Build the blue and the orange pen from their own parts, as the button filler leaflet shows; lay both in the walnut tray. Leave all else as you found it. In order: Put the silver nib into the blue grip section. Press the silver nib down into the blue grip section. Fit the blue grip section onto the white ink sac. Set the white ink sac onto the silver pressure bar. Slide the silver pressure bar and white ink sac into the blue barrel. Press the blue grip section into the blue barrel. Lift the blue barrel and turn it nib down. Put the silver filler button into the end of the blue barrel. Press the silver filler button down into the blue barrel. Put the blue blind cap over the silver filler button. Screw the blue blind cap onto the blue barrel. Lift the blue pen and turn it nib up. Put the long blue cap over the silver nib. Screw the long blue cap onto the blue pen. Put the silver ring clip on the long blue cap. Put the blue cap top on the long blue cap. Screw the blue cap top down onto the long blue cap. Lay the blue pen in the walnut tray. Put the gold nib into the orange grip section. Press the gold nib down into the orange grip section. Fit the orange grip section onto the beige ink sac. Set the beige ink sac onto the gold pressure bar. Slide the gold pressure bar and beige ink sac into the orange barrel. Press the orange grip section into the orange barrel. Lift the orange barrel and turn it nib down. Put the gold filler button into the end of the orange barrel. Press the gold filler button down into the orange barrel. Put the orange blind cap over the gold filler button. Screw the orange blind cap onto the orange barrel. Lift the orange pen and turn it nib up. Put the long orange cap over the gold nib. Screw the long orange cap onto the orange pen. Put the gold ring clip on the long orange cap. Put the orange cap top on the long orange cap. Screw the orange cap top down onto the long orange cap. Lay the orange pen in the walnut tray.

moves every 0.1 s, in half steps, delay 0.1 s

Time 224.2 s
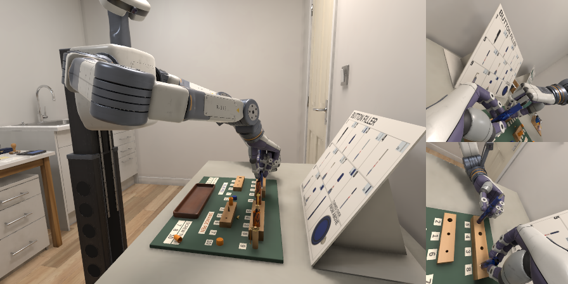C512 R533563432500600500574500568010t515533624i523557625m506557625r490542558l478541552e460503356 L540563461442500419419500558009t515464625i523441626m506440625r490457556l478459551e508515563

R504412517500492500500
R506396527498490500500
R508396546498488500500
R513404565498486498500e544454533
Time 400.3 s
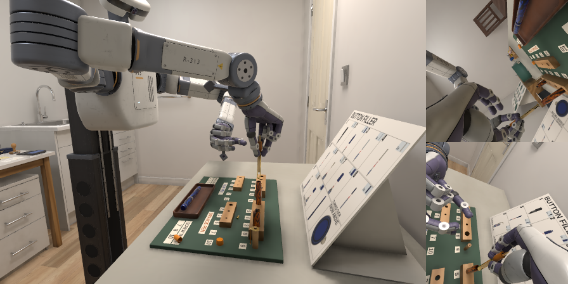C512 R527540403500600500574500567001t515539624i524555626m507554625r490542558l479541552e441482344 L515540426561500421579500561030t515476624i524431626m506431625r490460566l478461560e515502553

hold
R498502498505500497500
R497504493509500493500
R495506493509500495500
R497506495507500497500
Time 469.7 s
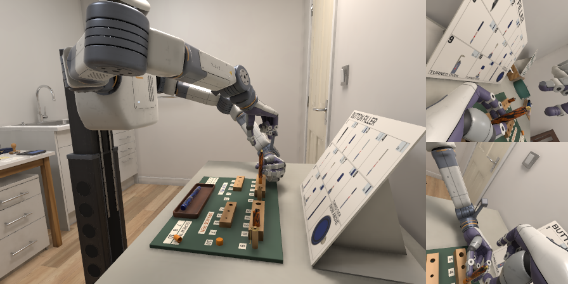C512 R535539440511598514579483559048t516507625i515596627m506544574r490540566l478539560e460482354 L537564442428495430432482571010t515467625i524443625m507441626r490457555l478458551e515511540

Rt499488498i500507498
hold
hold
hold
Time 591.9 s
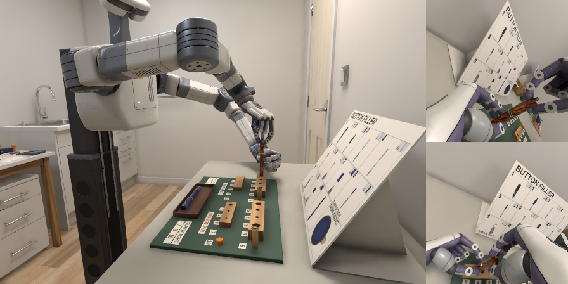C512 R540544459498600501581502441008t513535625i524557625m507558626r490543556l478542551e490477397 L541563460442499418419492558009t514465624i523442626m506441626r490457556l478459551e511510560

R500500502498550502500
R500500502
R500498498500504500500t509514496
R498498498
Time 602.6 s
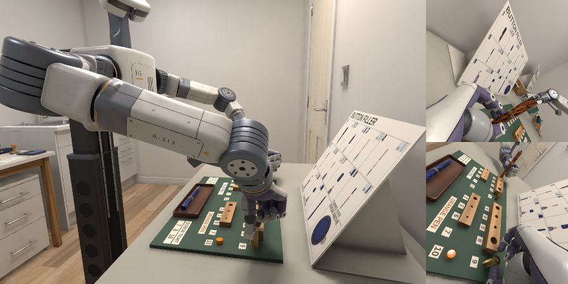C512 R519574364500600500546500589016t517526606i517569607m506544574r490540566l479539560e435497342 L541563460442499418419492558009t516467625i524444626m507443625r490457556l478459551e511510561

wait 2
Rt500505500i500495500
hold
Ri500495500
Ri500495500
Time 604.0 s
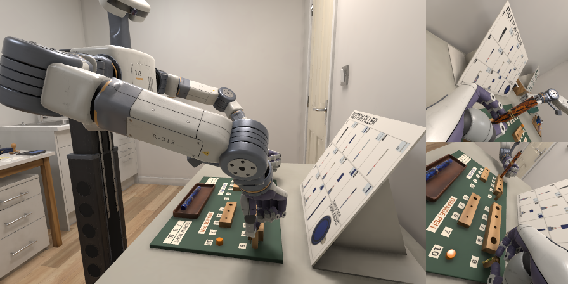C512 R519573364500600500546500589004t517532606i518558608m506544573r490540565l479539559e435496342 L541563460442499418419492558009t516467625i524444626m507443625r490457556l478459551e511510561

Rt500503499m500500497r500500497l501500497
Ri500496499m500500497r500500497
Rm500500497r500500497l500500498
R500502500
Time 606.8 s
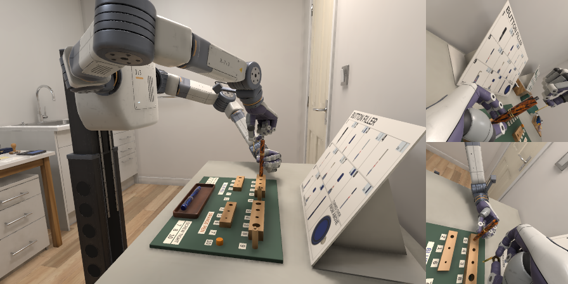C512 R532541438500600500562500578003t517534606i518558608m506545565r490541558l478541552e463477357 L541563460442499418419492558009t515466624i525443626m506442625r490457556l478459551e511510560

R515500581500506500500e551486554
R512504568e541488548
R511506560
R510506544
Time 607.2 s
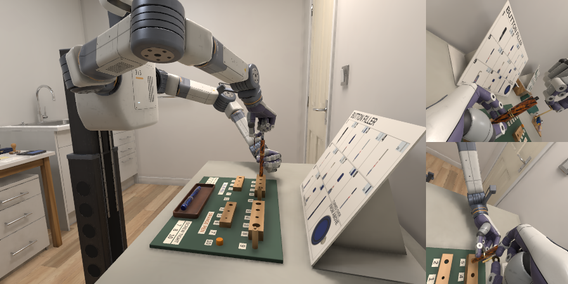C512 R535541455500600500565501576003t517534606i518558608m506545565r490541558l478541552e474475368 L541563460442499418419492558009t515466624i525443626m506442625r490457556l478459551e511510560

R506506527
R502506512
hold
hold
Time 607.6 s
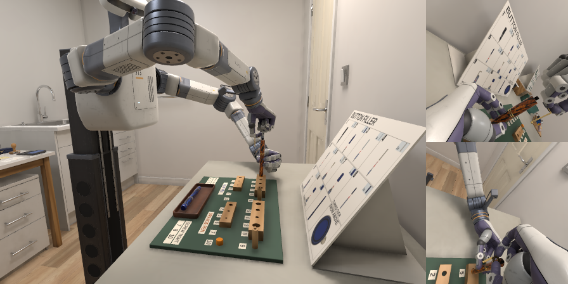C512 R536543460500600500565500576003t517534606i518558608m506545565r490541558l478541552e478475374 L541563460442499418419492558009t515466624i525443626m506442625r490457556l478459551e511510560

Lt504476491i496513495
hold
R502500498502500502500
R508498497503500505500
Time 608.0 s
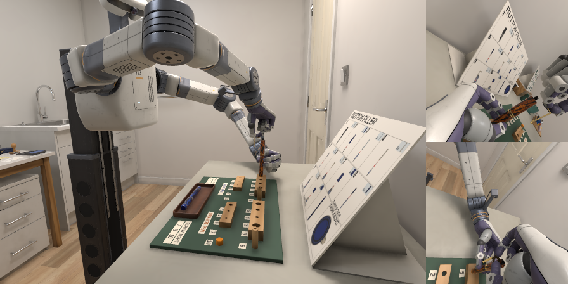C512 R536543460500600500565500576003t517534606i518558608m506545565r490541558l478541552e478475374 L541563460442499418419492558009t515466624i523443626m506442625r490457556l478459551e511510560

R515498494505500509500
R522500491506500515500
R522500491506500515500
R515502494505500511500
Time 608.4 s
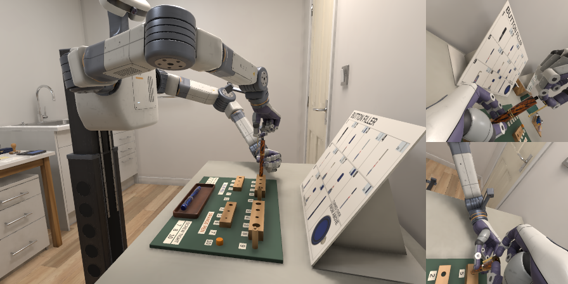C512 R540542459492600504565503576003t517534606i518558608m506545565r490541558l478541552e479478374 L541563460442499418419492558009t515466624i523443626m506442625r490457556l478459551e511510560

R507500497503500505500
hold
hold
hold
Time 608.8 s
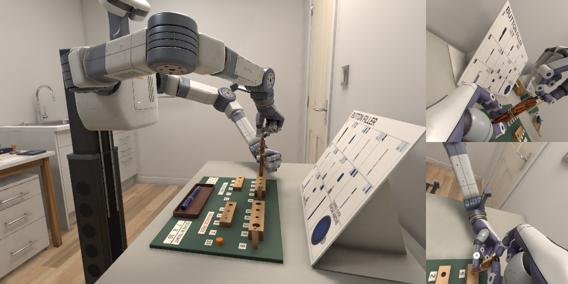C512 R541543458488599506565503576003t517534606i518558608m506545565r490541558l478541552e479480374 L541563460442499418419492558009t515466624i523443626m506442625r490457556l478459551e511510560

hold
R500502500
R500502498
R500502498 Lt503477491i498514494
R500502498
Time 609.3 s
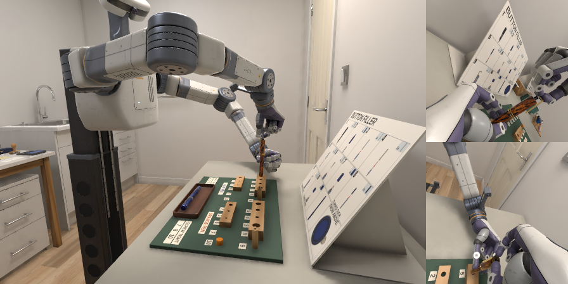C512 R541543458489599506565503576003t517534606i518558608m506545565r490541558l478541552e479480374 L541563460442499418419492558009t515466624i523443626m506442625r490457556l478459551e511510560

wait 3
R500500502
hold
R499500504
R499500504e503494505
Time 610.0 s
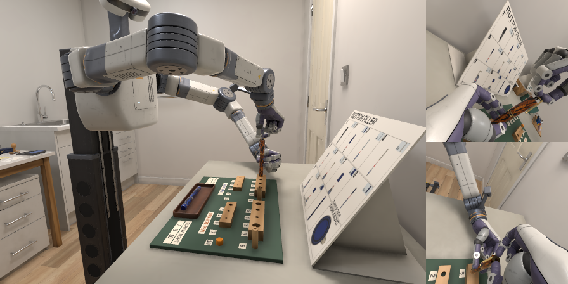C512 R541543458488599506565503576003t517534606i518558608m506545565r490541558l478541552e479481374 L541563460442499418419492558009t515466624i524443626m506442625r490457556l478459551e511510560

Re503494505
hold
hold
hold
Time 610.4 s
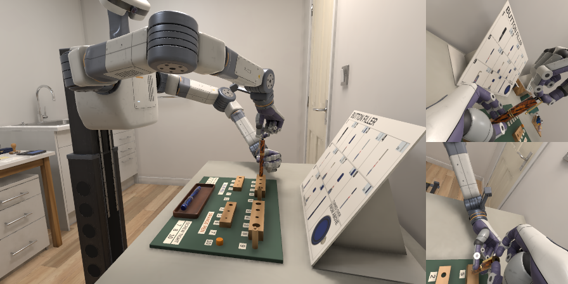C512 R541543459488599506565503576003t517534606i518558608m506545565r490541558l478541552e480480375 L541563460442499418419492558009t515466624i524443626m506442625r490457556l478459551e511510560

hold
R498500502
hold
R498502500
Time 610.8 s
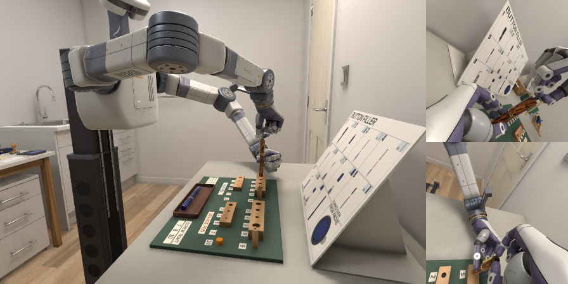C512 R540543459488599506565503576003t517534606i518558608m506545565r490541558l478541552e480480375 L541563460442499418419492558009t515466624i524443626m506442625r490457556l478459551e511510560

R500504500
R500504500
hold
hold
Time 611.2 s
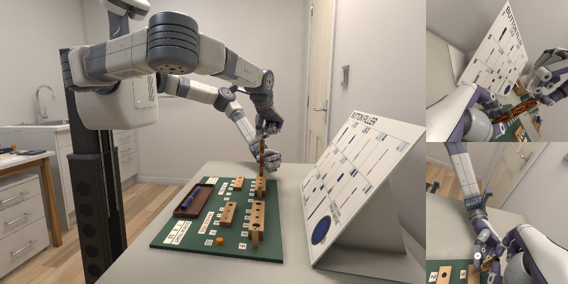C512 R540544459488599506565503576003t517534606i518558608m506545565r490541558l478541552e480480375 L541563460442499418419492558009t515466624i524443626m506442625r490457556l478459551e511510560

R500502500
hold
R500504500
hold
hold
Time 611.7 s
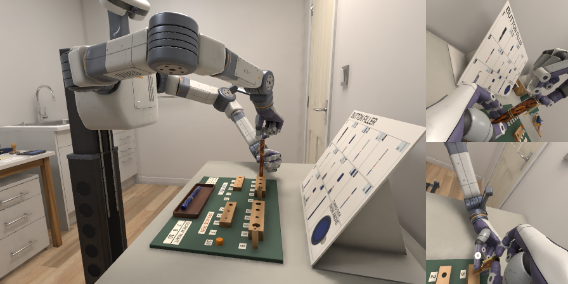C512 R540544459488599506565503576003t517534606i518558608m506545565r490541558l478541552e480480375 L541563460442499418419492558009t515466624i524443626m506442625r490457556l478459551e511510560

hold
Rt500501499i500498499
Rt499500500i500499500
Rt500498500i500502500
Rt500495500i499505500
Rt500491500i499511500m500499502r500500502l500500502
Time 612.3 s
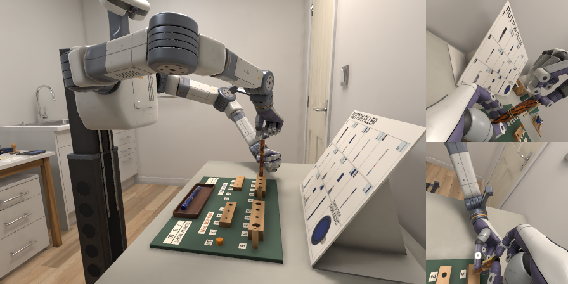C512 R540544459488599506565503576004t517533606i518558608m506545565r490541558l478541552e480480375 L541563460442499418419492558009t515466624i524443626m506442625r490457556l478459551e511510560

Rt500493500i499509500m500499505r500500503l500500503
Rt500497500m500499507r500500504l500499503
Rm500500506r500500504l500500503
Rm500500504l500500502
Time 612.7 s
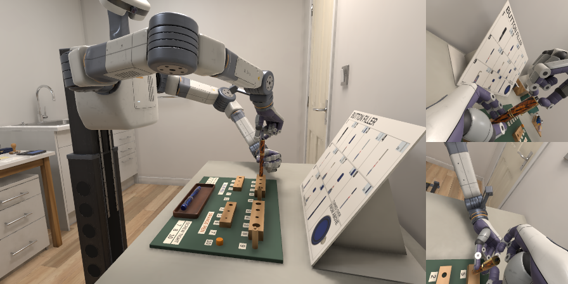C512 R540544459488599506565503576016t517525606i517569608m506543570r490541561l478541555e480480375 L541563460442499418419492558009t515466624i524443626m506442625r490457556l478459551e511510560

Rr500500502
R500498500m500500501r500500502l500500501
R500496500m500500501
R500486500
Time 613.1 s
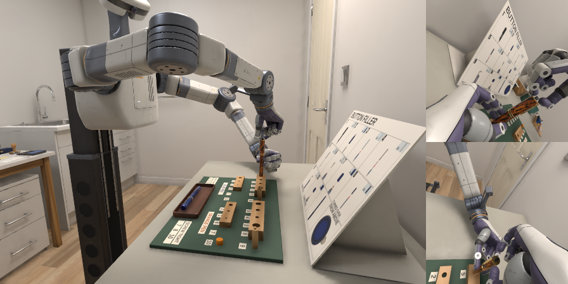C512 R540544459488599506565503576016t517525606i517569608m506543573r490541564l478541557e480480375 L541563460442499418419492558009t515466624i524443626m506442625r490457556l478459551e511510560

R500472500r500499501l501500501
R500466500
R500470500r500499501l501499501
R500480500
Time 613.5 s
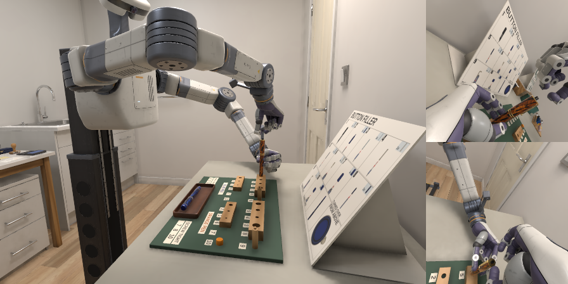C512 R540539459489599506565503576016t517525606i517569608m506543574r490540566l478541558e479478374 L541563460442499418419492558009t515466624i524443626m506442625r490457556l478459551e511510560

hold
Rl500499501
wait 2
R500500500t500499501i500501502m500500501
Rt501494509i500508511m499501512
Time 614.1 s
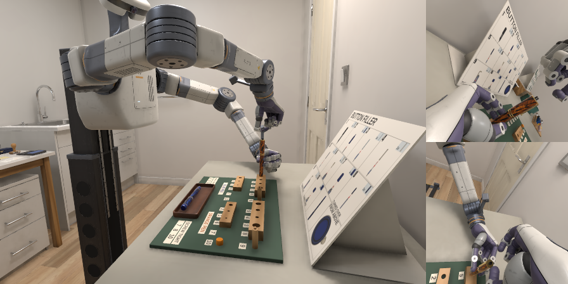C512 R540537459489599506565503576016t517525606i517569608m506543574r490540566l478539560e479477374 L541563460442499418419492558009t515466624i524443626m506442625r490457556l478459551e511510560

Rt500481517i501522517m498509532
Rt499470516i503531513m499538547
Rt500471508i506526505m501560537
Rt498481500i506513499m502546517
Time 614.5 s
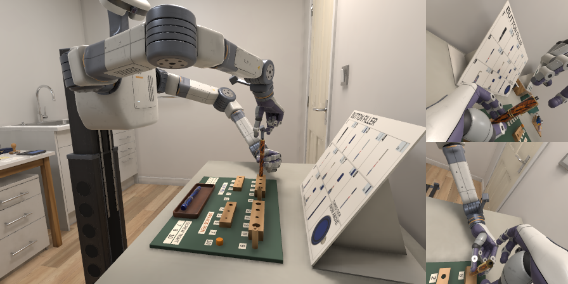C512 R540537459488599506565503576065t517501625i519598626m504564618r490540566l478539560e479477374 L541563460442499418419492558009t515466624i524443626m506442625r490457556l478459551e511510560

Rt498491498i504504499m502529502
hold
hold
hold
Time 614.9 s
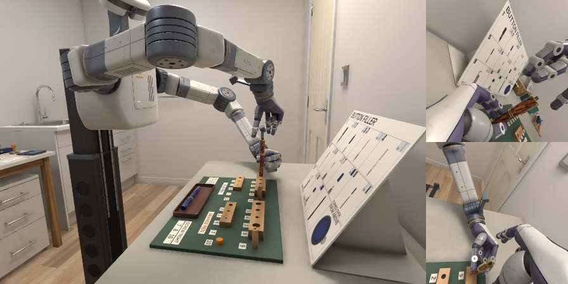C512 R540537459488599506565503576096t515488623i524605624m506605626r490540566l478539560e479477374 L541563460442499418419492558009t515466624i524443626m506442625r490457556l478459551e511510560

R494500485500498500500t500511501i500488501m500489500
R485500465498496498500e480498473
R475510438497492493500t500515501i500488500m500489500e464500454
R467522420497488492500t500512500i500490500m500488500e450510440
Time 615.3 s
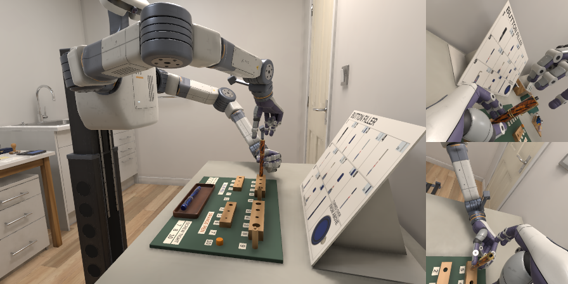C512 R538537454490599505563503577082t515498624i524594626m506596626r490540566l478539560e477477372 L541563460442499418419492558009t515466624i524443626m506442625r490457556l478459551e511510560

R466546416497484490500t500513500i500489500m500488500
R468566425495482489500t500513500i500488500m500488500
R476576444495486491500t500512500i500489500m500488500
R485572465497490493500t500510500i500488500m500488500
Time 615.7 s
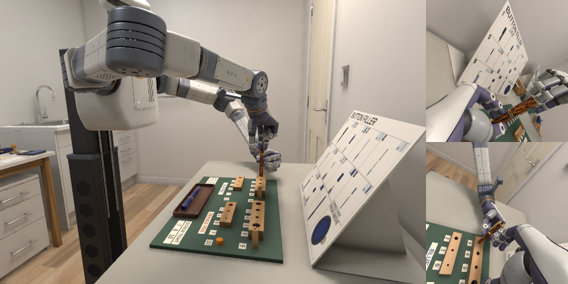C512 R532548437497600501554501584053t515513624i524580626m506582626r490540566l478539560e467482360 L541563460442499418419492558009t515466624i524443626m506442625r490457556l478459551e511510560

R492556483499494496500t500509500i500488500m500487500e491526493
R497536493t500509500i500494500m500494500e500510500
R500516500t500503500i500495500m500495500e500504500
Rt500503500e500502500
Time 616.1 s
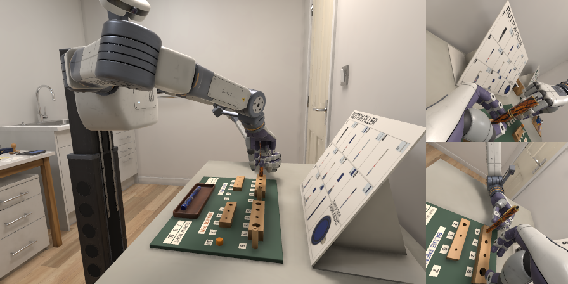C512 R530558434500600500551500586029t515525625i524568626m506569626r490540566l478539560e464488357 L541563460442499418419492558009t515466624i524443626m506442625r490457556l478459551e511510560

Ri500497499m500497499
Rt500507499i500496499m500496499r500500497l501501498
R498500498t500502500i500501500m500499500r500501500l501500500
R494498485i500501500m500501500r500500501
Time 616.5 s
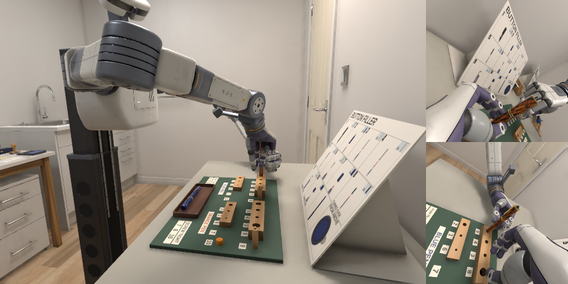C512 R531558434500600500552500586021t515529624i524564625m506565625r490540565l479540558e464488357 L541563460442499418419492558009t515466624i524443626m506442625r490457556l478459551e511510560

R485496467500504500500
R472496439500510500500m500501500
R461498418500514500500
R455500403500520500500e414492449
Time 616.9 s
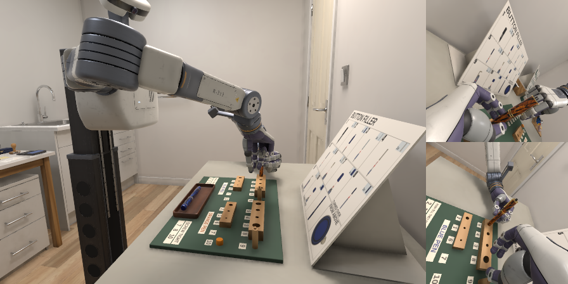C512 R527558425500600500555500583023t515528624i524566625m506566625r490540566l479539560e458488353 L541563460442499418419492558009t515466624i524443626m506442625r490457556l478459551e511510560

R454502398500522500500e406490452
R454504398500522500500e407496460
R452510398500522500500e402500466
R452514398500524500500
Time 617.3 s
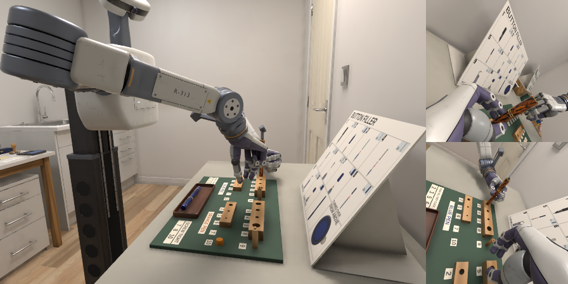C512 R515559401500600500569499572023t515528624i524566625m506566625r490540566l479539560e433487341 L541563460442499418419492558009t515466624i524443626m506442625r490457556l478459551e511510560

R454518396500524502500
R456522401500522502500
R457526405498522500500 Lt503476491m500510495
R463532420498518500500
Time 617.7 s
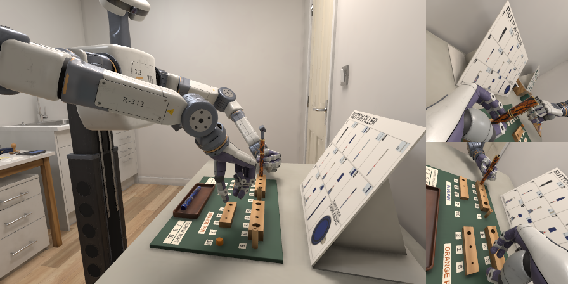C512 R507562382500600500579500561023t515528624i524566625m506566625r490540566l479539560e419488338 L541563460442499418419492558009t515466624i524443626m506442625r490457556l478459551e511510560

R469536433500514500500
R479540452
R485540465500504500500
R492532483
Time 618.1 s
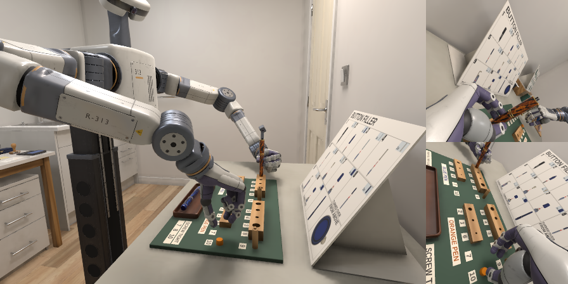C512 R501571369500600500584499554023t515528624i524566625m506566625r490540566l479539560e409490338 L541563460442499418419492558009t515466624i524443625m507442625r490457556l478459551e511510560

R497520492
R498508498
hold
hold
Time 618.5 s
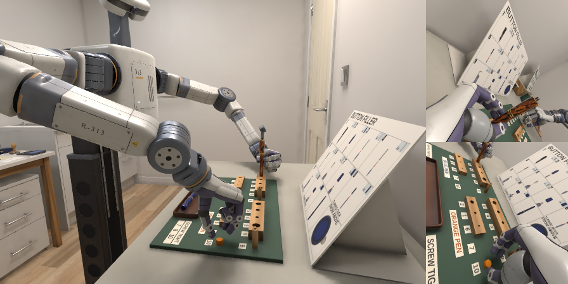C512 R500574368500600500584500554023t515528624i524566625m506566625r490540566l479539560e409490338 L541563460442499418419492558009t515466624i524443625m507442625r490457556l478459551e511510560

hold
R500506500
R500510500
R498514500
R498516500
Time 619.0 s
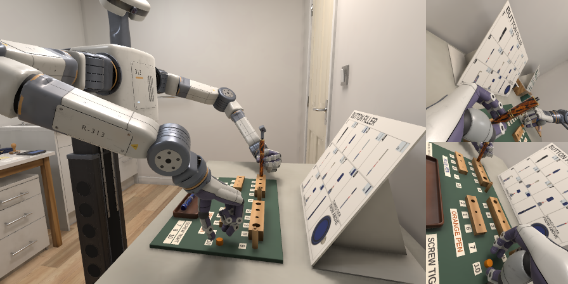C512 R500575368500600500584500554023t515528624i524566625m506566625r490540566l479539560e409491338 L541563460442499418419492558009t515466624i524443625m507442625r490457556l478459551e511510560

R498518502
R500516500
R500512500
R500508500
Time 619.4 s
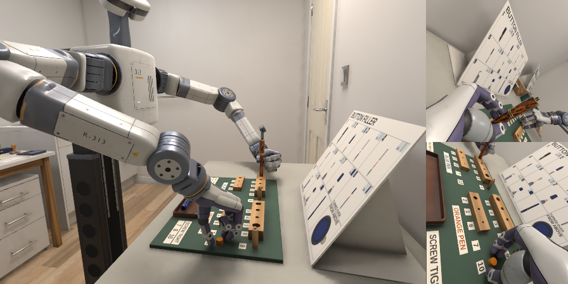C512 R500579368500600500584500554024t515528624i524566625m506566625r490540566l479539560e411491338 L541563460442499418419492558009t515466624i524443625m507442625r490457556l478459551e511510560

hold
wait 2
Rt500505500i500497500m500495500
hold
Rt500506500i500496500m500495500
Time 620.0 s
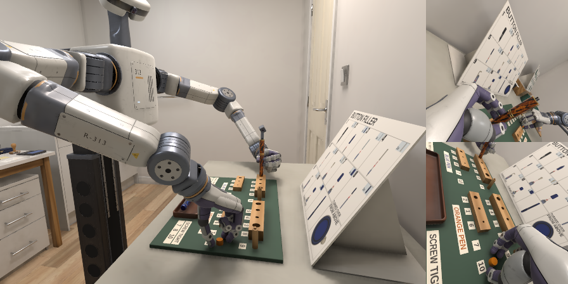C512 R500579368500600500584500554023t515528625i524565625m506565625r490540566l479539560e411491338 L541563460442499418419492558009t515466624i524443625m507442625r490457556l478459551e511510560

R500504500500500500500t500507499i500496500m500495500
Rt500507499m500495500
Rt500508499i500496500m500495500
Ri500496500m500495500
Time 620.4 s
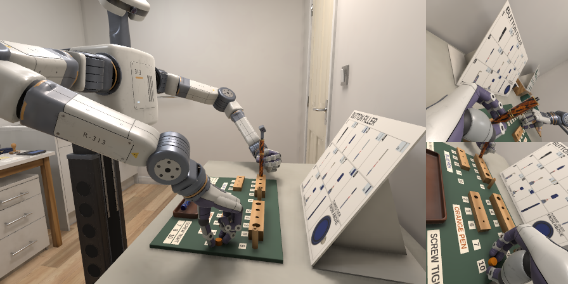C512 R499579368500600500584500554015t515530625i524560625m506559625r490540566l479539560e410491338 L541563460442499418419492558009t515466624i524443625m507442625r490457556l478459551e511510560

Rt500509499i500496500m500495500
Rt500505499i500496500m500499500 Lt504476491
Ri500496500
Rm500501499
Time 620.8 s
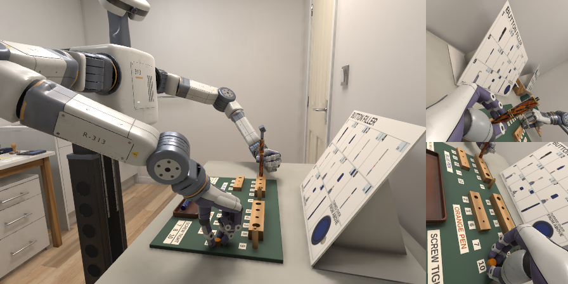C512 R499578368500600500584500554010t515530626i524556625m506555626r490540566l479539560e410491338 L541563460442499418419492558009t515466624i524443625m507442625r490457556l478459551e511510560

Rt501511497i499499499m500496498r500500499
Rt501516496i499498499m499494498r500500497l500500498
Rt501519495i499496498m499493498
Rt501517495i499495498r500500497l501500497
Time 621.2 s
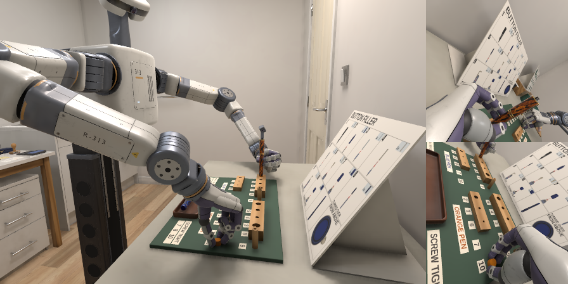C512 R499579368500600500584500554009t515531625i524556625m506554625r490540565l479539559e410491338 L541563460442499418419492558009t515466625i524443625m507442625r490457556l478459551e511510560

Rm500494497r500500497
Ri498494498r500500497l501501497
Rr500500497
hold
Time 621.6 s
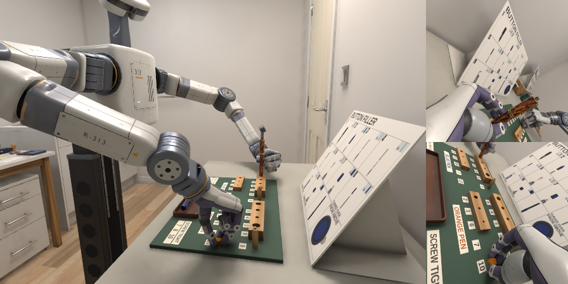C512 R500579368500600500584500554007t515533625i523556625m506554625r490540560l479540555e411491338 L541563460442499418419492558009t515466625i524443625m507442625r490457556l478459551e511510560

Rt500508498i500497499m500497499r500500499
Rt500501500i501500500m500499500r500500501l500499501
Rt500498500i500502500m500502500
Rt500496500i500504500m500504500
Rt500491499i500510499m500512499r500500502l500500502
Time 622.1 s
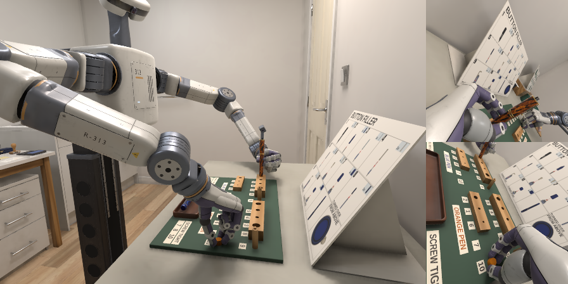C512 R500579368500600500584500554009t515532625i524557626m506555626r490540561l479539555e411491338 L541563460442499418419492558009t515466625i524443625m507442625r490457556l478459551e511510560

Rt500491499i500510499m500513499
Ri500506500m500508499r500501503l500500503
Rt500493500m500502500r500500502
Rr500500502
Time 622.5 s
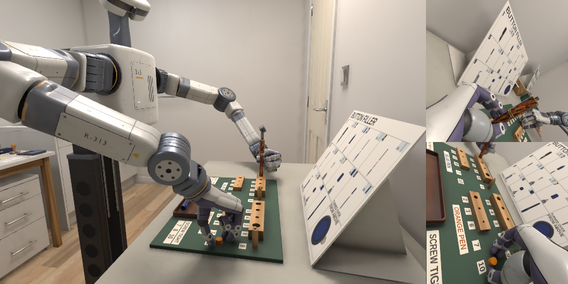C512 R500579368500600500584500554026t515527624i524567625m506568625r490540563l479539557e411492338 L541563460442499418419492558009t515466625i524443625m507442625r490457556l478459551e511510560

Rt500502500r500500502l500500501
Rt501509499i499498499m500498499r500501500
Rt501514498i499496499m500497499r500500497l501500497
R500496500t501513498m500496499l501501497
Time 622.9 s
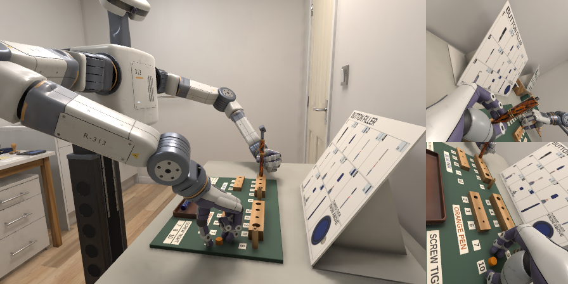C512 R500579368500600500584500553027t515525624i524567625m506567625r490540566l478539559e411491338 L541563460442499418419492558009t515466625i524443625m507442625r490457556l478459551e511510560

R502486500r500500497
R502476500t499493502i501503501m500502501r500500502l500500502
R502474500i501503501r499501503l500500502
R502480500
